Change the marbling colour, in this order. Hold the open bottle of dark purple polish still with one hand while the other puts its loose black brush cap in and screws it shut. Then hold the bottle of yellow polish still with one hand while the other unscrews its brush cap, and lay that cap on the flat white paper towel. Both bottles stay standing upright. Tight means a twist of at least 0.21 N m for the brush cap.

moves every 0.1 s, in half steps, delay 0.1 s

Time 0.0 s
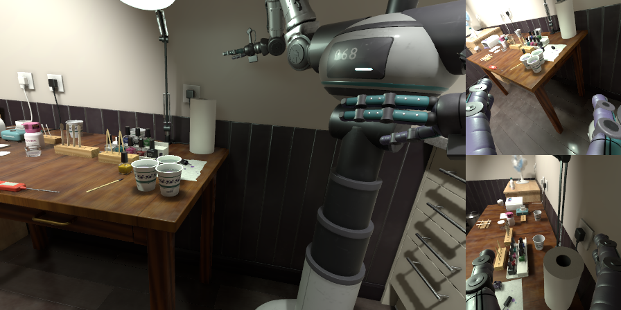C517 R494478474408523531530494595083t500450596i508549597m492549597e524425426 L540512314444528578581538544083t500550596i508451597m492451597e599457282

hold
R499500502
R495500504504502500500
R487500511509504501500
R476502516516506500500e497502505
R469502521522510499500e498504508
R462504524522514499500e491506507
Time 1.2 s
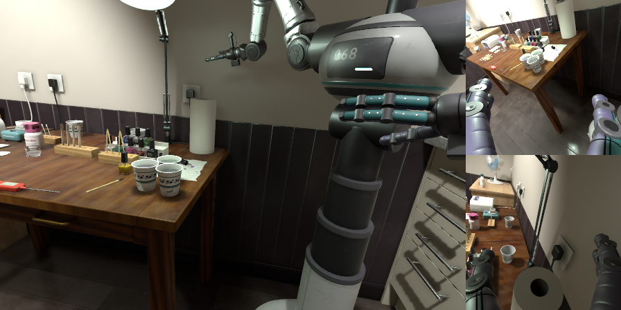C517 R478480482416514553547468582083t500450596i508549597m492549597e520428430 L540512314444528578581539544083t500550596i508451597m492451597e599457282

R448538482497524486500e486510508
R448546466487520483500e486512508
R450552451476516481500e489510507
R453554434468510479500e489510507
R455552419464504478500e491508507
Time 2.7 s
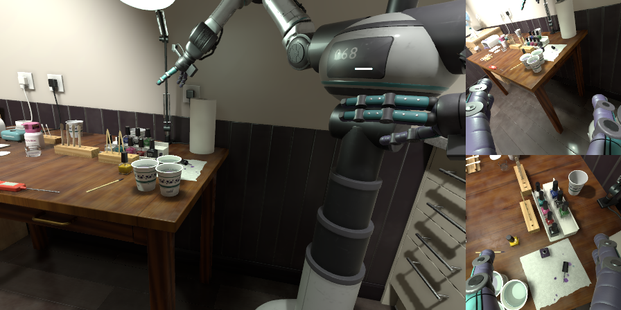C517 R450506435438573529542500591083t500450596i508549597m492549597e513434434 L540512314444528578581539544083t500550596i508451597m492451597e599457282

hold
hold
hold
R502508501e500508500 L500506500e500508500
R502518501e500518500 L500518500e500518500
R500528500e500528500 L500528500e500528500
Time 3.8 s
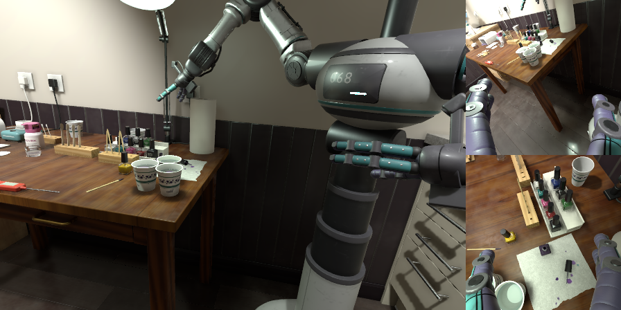C517 R450519435438573529542500591083t500450596i508549597m492549597e512445434 L540525314444528578581539544083t500550596i508451597m492451597e599468282

R502542501e499542502 L500542500e500544500
R502540501e500540500 L500540500e500542500
R500540500e500540500 L500540500e500540500
R500538500e500540500 L500538500e500538500
R500540500e500540500 L500540500e500540500
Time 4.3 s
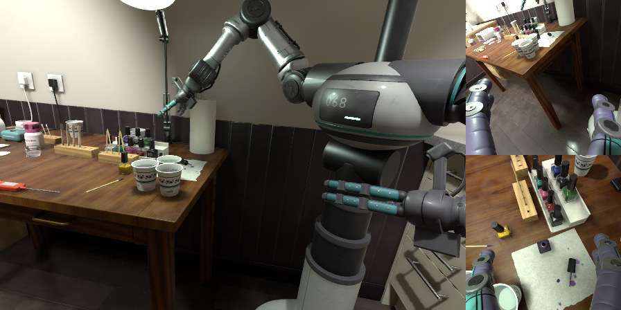C517 R450530435438573529542500591083t500450596i508549597m492549597e512456435 L540537314444528578581539544083t500550596i508451597m492451597e599480282

R500538500e501540498 L500538500e500540500
R500540500e500540500 L500540500e500540500
R500538500e500538500 L502538501e500538500
R500538500e500538500 L500538500e500538500
R500538500e500540500 L500540500e500540500
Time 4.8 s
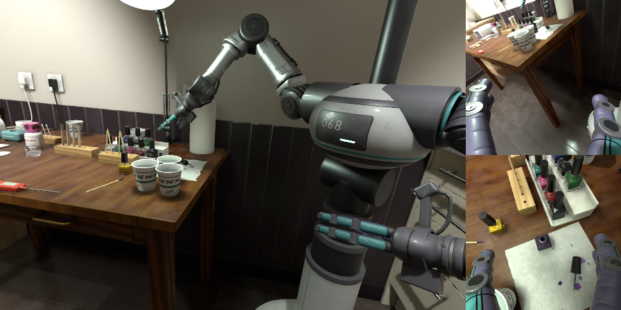C517 R450541435438573528542500591083t500450596i508549597m492549597e512467435 L540547314444528578581539544083t500550596i508451597m492451597e599491282

R502540501e502540501 L500540500e500540500
R502540501e500540500 L500540500e500540500
R500536500e501538498 L500536500e502538501
R500538500e500540500 L500538500e502540501
R500540500e500542500 L502540501e500540500
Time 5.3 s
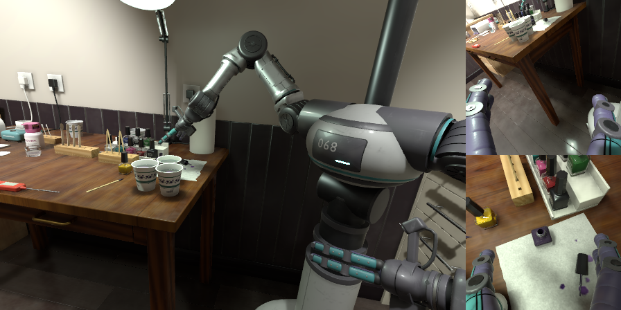C517 R450552435438573529542500591083t500450596i508549597m492549597e512478435 L540558314444528578581539544083t500550596i508451597m492451597e599502282

R500538500e501540498 L500538500e502538501
R500530500e506534494 L500530500e503534502
R500520500e506524494 L500520500e505524503
Re504512498
R500502500 L500502500
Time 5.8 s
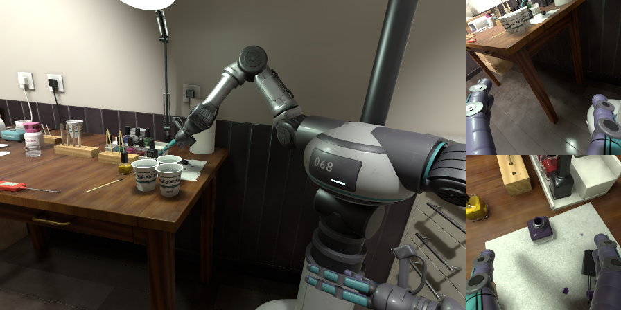C517 R450560435438573529542500591083t500450596i508549597m492549597e513488434 L540566314444528578581539544083t500550596i508451597m492451597e599511282

hold
hold
hold
R491512504t500501500e488506493
R482522506499498502500t500504500i500496500m500496500e477512488
R481526505t500505500i500495500m500495500e475514487
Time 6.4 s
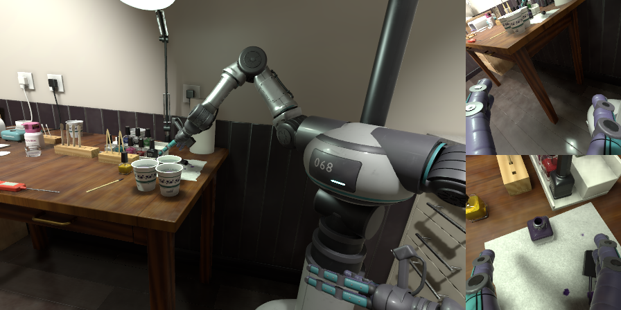C517 R448562436438573528542500591083t500451596i508549597m492549597e511490432 L540567314444528578581539544083t500550596i508451597m492451597e599512282

R482524506502496501500t500505500e477516488
R484522507t500504500i500496500m500496500
R485520505500498500500t500504500i500496500m500496500
R485518505i500496500m500496500
R487518506t500503500i500496500m500496500
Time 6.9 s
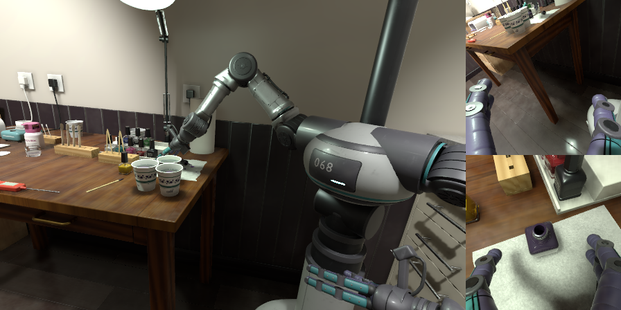C517 R444567437437573527539500592073t500457596i508542597m492542597e506493432 L540567314444528578581539544083t500550596i508451597m492451597e599512282

R490514505t500503500i500496500m500496500
R492512505i500496500m500496500
R493510503t500502500i500496500m500496500
R495506501t500502500i500496500m500496500
Rt500503500i500496500m500496500
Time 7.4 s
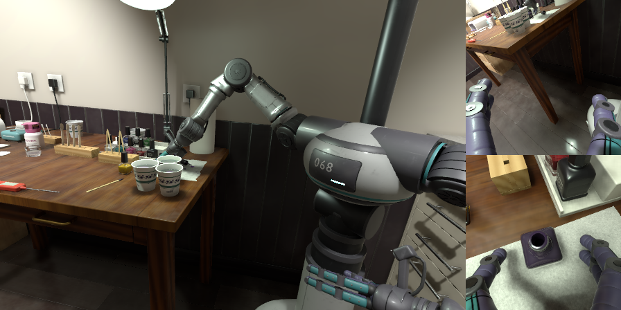C517 R441571438437573527539500592064t500461596i508537597m492537597e503497433 L540567314444528578581539544083t500550596i508451597m492451597e599512282

Rt500503500i500496500m500496500
Rt500503500i500496500m500496500
Rt500503500i500496500m500496500
Rt500503500i500496500m500496500
Rt500504500i500496500m500496500
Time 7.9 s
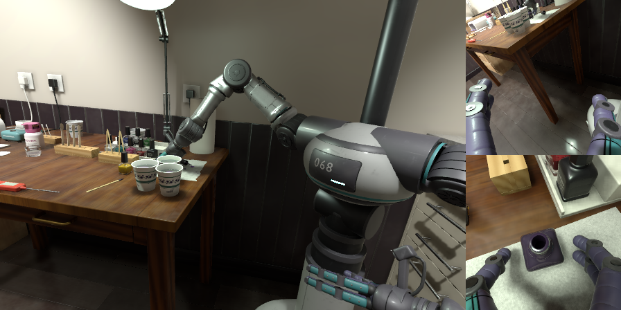C517 R441572438437573527539500592053t500466596i508531597m492531597e503497433 L540567314444528578581539544083t500550596i508451597m492451597e599512282

Rt500504500i500495500m500495500
Rt500504500i500495500m500495500
Rt500503500i500495500m500495500
Rt500503500i500495500m500495500
Rt500503500i500495500m500495500
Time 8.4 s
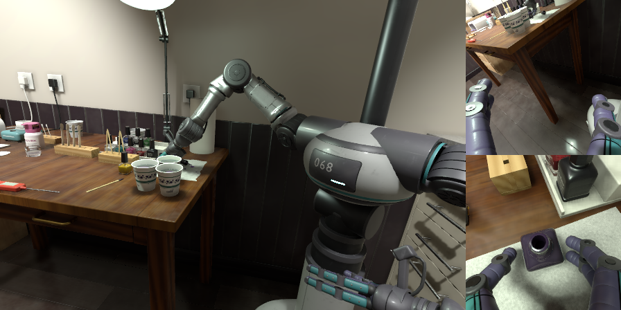C517 R441572438437573527539500592042t500471596i508524597m492524597e503497433 L540567314444528578581539544083t500550596i508451597m492451597e599512282

Rt500504500i500495500m500495500
Rt500505500i500495500m500495500
Rt500505500i500494500m500494500
R500492500t500505500i500494500m500494500
R500484500t500506500i500494500m500494500
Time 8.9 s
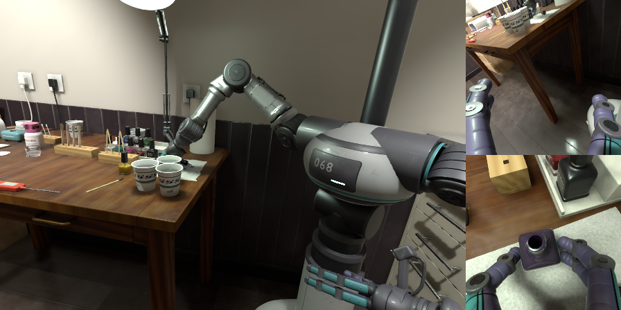C517 R441571438437573527539500592030t500476597i508517597m492518597e503497432 L540567314444528578581539544083t500550596i508451597m492451597e599512282

R500474500t500501500i500494500m500500499
R500468500t500509498i500494498m500493498
R500476500t500518494i500488495m500487495
Rt500525490i500483492m500482493
hold
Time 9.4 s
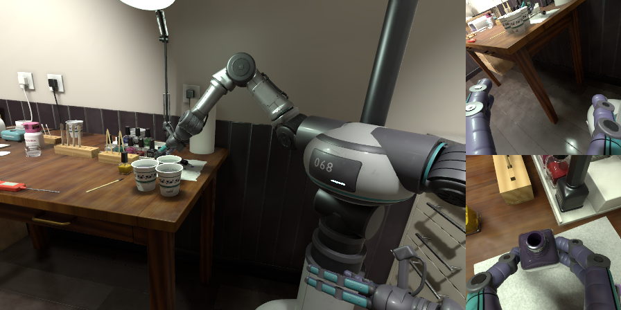C517 R441566438437573527539500592026t500478596i508515597m492516597e505493429 L540567314444528578581539544083t500550596i508451597m492451597e599512282

Ri500482493m500482493
R501496498
R505474491
R509450482500502500500
R510436476500504500500e529460424
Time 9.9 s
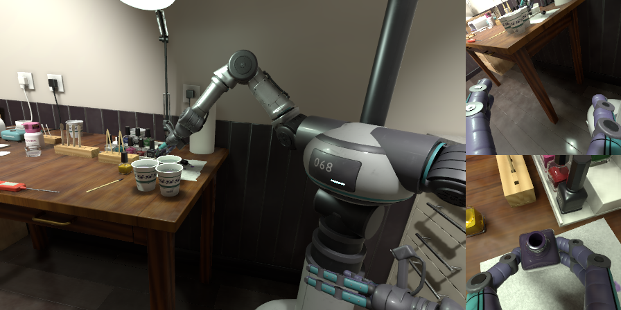C517 R442560436437573527540500592026t500478596i508515597m492516597e508489423 L540567314444528578581539544083t500550596i508451597m492451597e599512282

R508430472502504501500e537464450
R513430459502504501500e544468489
R523438435501506498500e545470495
R531452414501508498500e539476470
R535476400501508498500
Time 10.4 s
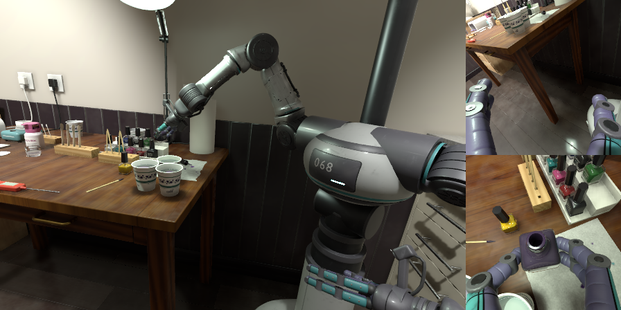C517 R446544424438572531544499590026t500478596i508515597m492516597e517482416 L540567314444528578581539544083t500550596i508451597m492451597e599512282

R536494393502508501500
R536500393502510501500
R536500393501510498500
R536500393501508498500
R535510395502508501500
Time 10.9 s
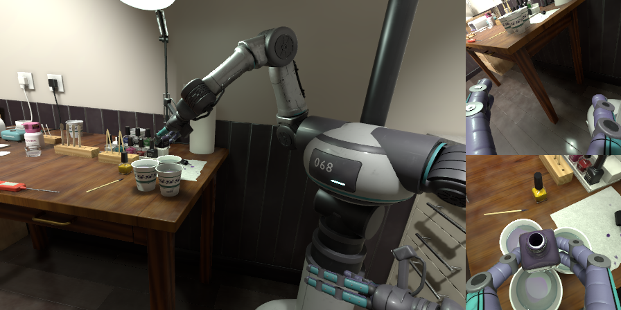C517 R456542395442572537551497586026t500478596i508515597m492516597e523480400 L540567314444528578581539544083t500550596i508451597m492451597e599512282

R534528401502508501500
R527548416500506500500
R520568440500506500500e480542448
R513576459503506499500e470544461
R509574470e469542470
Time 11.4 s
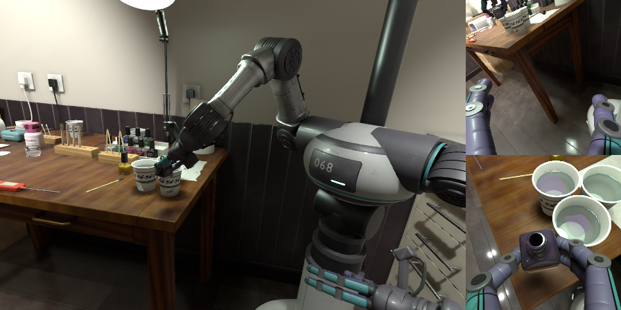C517 R463555373444571542557496582026t500478596i508515597m492516597e522488383 L540567314444528578581539544083t500550596i508451597m492451597e599512282

R507564481500502500500e476538474
R504554489e482532480
R501542494e484526488
R501528498e486518496
R500516500e488510500
